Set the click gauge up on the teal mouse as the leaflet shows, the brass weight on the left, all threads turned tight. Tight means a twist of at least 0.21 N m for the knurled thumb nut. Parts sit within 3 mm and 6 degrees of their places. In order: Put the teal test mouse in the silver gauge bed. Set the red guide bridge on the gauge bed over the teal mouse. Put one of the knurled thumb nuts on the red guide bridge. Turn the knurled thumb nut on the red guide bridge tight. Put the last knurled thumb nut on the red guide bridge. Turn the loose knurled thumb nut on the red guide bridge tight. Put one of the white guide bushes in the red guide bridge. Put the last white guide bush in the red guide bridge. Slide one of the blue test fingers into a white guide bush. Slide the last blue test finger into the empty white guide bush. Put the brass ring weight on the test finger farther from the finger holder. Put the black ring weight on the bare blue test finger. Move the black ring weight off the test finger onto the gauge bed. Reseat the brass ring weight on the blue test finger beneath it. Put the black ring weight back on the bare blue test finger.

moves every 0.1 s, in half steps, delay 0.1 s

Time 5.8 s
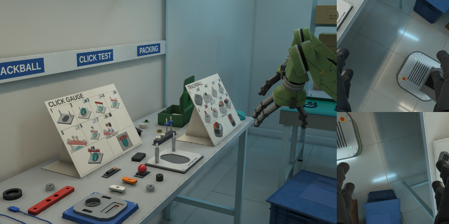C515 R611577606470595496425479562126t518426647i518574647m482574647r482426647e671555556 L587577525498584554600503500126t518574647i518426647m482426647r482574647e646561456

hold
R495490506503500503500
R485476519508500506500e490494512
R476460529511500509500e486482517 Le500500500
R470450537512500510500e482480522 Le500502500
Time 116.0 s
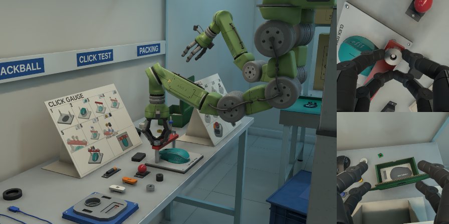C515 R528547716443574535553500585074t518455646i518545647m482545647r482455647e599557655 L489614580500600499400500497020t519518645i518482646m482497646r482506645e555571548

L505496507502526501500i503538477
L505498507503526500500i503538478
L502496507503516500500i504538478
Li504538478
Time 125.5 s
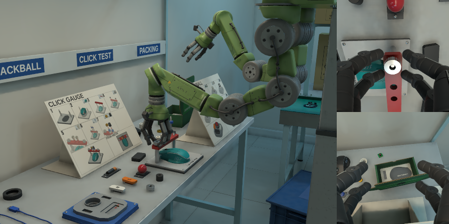C515 R528547716443574535553500585074t518455646i518545647m482545647r482455647e599556654 L488613576500600500414500551025t519520646i518479646m482481646r482520646e556573546

Lt500496500i500504500m500505500r500496500
Lt500496500i500504500m500505500r500496500
Lt500496500i500504500m500505500r500496500
Lt500496500i500504500m500505500r500496500
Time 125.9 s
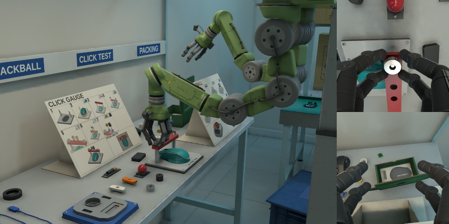C515 R528547716443574535553500585074t518455646i518545647m482545647r482455647e599556654 L489613576500600500414500551016t519516646i518483646m482486647r482516646e556573546

Lt500496500i500504500m500505500r500496500
Lt500496500i500504500m500500499r500496500
Lt500496500i500504500m500499499r500496500
Lt500496500i500504500r500496500
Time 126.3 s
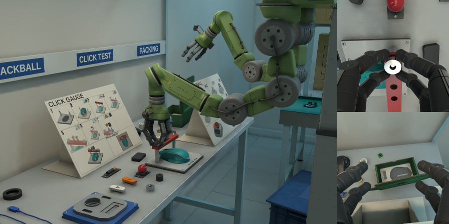C515 R528547716443574535553500585074t518455646i518545647m482545647r482455647e599556654 L489613576500600500414500551006t519510646i518488646m482488647r482512646e556573546

Lt500496500i500504500r500501500
Lt500496500i500504500
Li500505500
Lt500497498i500506497m500506498r500493497
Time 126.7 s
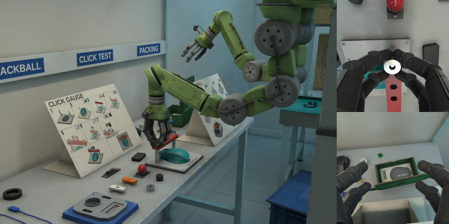C515 R528547716443574535553500585074t518455646i518545647m482545647r482455647e599556654 L488613576500600500414500551000t519506646i518492647m482487646r482512647e556573546

Lt500491495i500515492m500515494r500483493
L501500498500502500500t500489494i500517491m500517493r500481492
L501498498500512500500t500488494i500517491m500517492r500481491
L500498497500520500500t500486492i500521488m500519490r500479489
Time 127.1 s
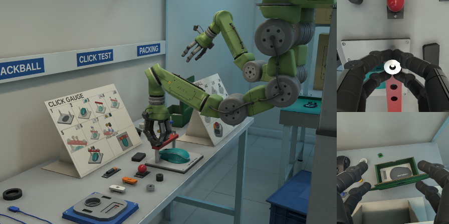C515 R528547716443574535553500585074t518455646i518545647m482545647r482455647e599556654 L489613576501600500414501551000t519505646i518494646m482491645r482508645e556573546

Re499502502 L500498497500524500500t499484491i500524486m500522488r500476487e500494500
L501498496502526501500t499482489i500527482m500524485r500474484
L498498496502526501500t499479488i500531480m500527483r500472482
L498496496500526500500t499477485i500534476m500527481r500473481
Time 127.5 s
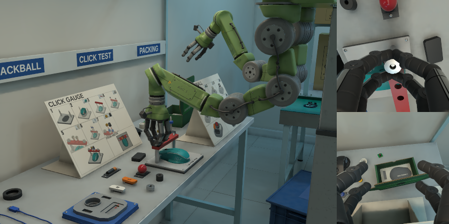C515 R528547716443574535553500585074t518455646i518545647m482545647r482455647e599556654 L489614576501600500424500565000t519504645i518494645m482496643r482501643e556573546

L498496496500526500500i500534477
L498496496500524500500t499477486
L498496496500514500500
L498496496502506501500
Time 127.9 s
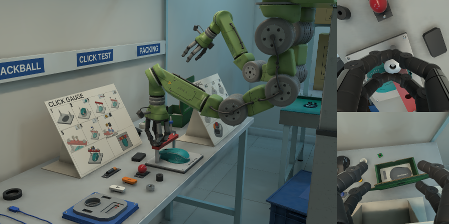C515 R528547716443574535553500585074t518455646i518545647m482545647r482455647e599556654 L489614576501600500438501578000t519504645i518494645m482496643r482501643e556574546

hold
L498496496500500500500
hold
hold
